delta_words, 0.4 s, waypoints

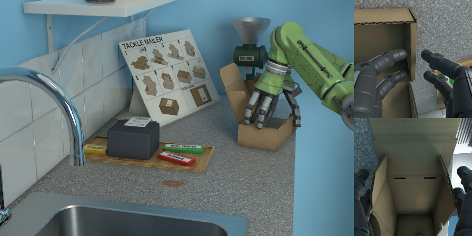R 321 495 1565, -13 96 -26, 90 0 -44, 126, tips 19 -73 147, 18 73 147, -18 73 147, -18 -72 147. L 236 451 1404, -28 96 -3, -46 -16 -87, 21, tips 19 19 146, 18 -18 147, -18 -17 146, -18 26 146. Base. Camera 532, 0 30 95, 100 -1 0

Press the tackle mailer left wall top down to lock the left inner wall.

R down 1 away 1 tipaway 0t500500500i500500500m500499500r500501500 L right 5 up 11 near 4 tipnear 6 ccw 3 tipright 7 close 15t500494500i500509500m500506500r500492500 B500500500
